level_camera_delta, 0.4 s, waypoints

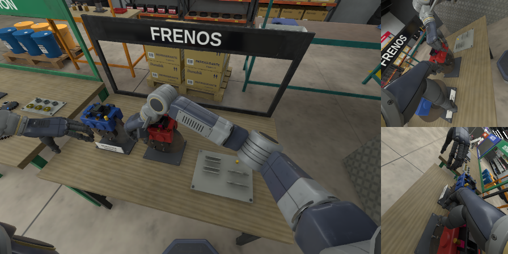R -190 491 363, 0 100 0, -97 0 22, 11, tips 15 29 124, 15 65 126, 6 44 73, -10 41 64, -21 39 58. L -410 467 325, 13 99 11, -92 16 -35, 96, tips 15 12 123, 21 -106 124, 4 -106 125, -13 -107 122, -28 -104 102. Base. Head 0 49. Camera 743, 0 75 66, 100 0 0

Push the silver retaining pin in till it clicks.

R484503501500500500499t500500500i499500500m500500501r500499502l500500501 L500500500 B500500500
